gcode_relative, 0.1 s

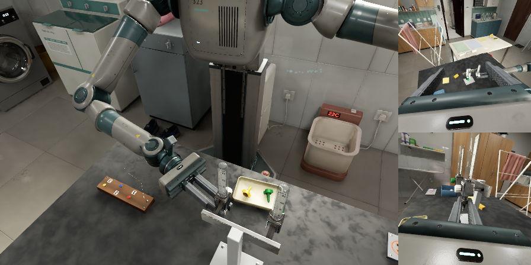R 592 196 945, 35 94 -7, 94 -35 -1, 18. L 390 450 1382, 81 -41 -43, -40 -91 13, 128. Camera 895 314 1505, -64 -35 -68, -41 91 -7

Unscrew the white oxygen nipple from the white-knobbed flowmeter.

T1 G91 G1 X0.5 Y0.6 Z-0.2 A0.0 B0.0 C-7.4 S9.1
T2 G91 G1 X0.6 Y0.4 Z-0.2
